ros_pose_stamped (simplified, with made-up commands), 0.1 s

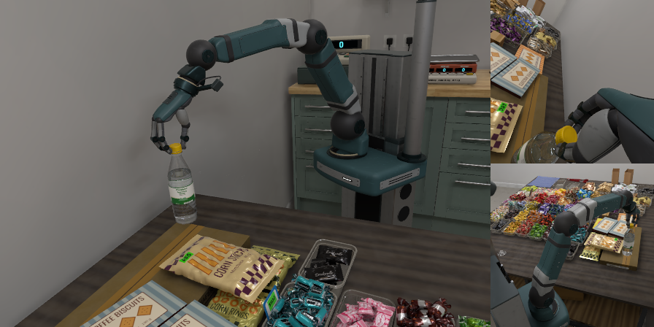R 691 52 306, -1 0 -100, 100 6 -1, 23, tips 15 25 124, 21 63 125, 5 63 125. Camera 947 924 601, -43 -82 -37, -87 49 -8
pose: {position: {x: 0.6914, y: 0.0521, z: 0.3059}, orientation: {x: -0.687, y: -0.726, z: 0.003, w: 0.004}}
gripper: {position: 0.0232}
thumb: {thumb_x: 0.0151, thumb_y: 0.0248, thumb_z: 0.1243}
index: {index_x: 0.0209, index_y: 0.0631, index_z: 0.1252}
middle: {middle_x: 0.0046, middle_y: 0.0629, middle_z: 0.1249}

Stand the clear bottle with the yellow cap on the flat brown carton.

pose: {position: {x: 0.7022, y: 0.0407, z: 0.2908}, orientation: {x: -0.694, y: -0.720, z: -0.001, w: 0.002}}
gripper: {position: 0.0082}
thumb: {thumb_x: 0.0173, thumb_y: 0.0506, thumb_z: 0.1162}
index: {index_x: 0.0202, index_y: 0.0475, index_z: 0.1200}
middle: {middle_x: 0.0050, middle_y: 0.0531, middle_z: 0.1205}
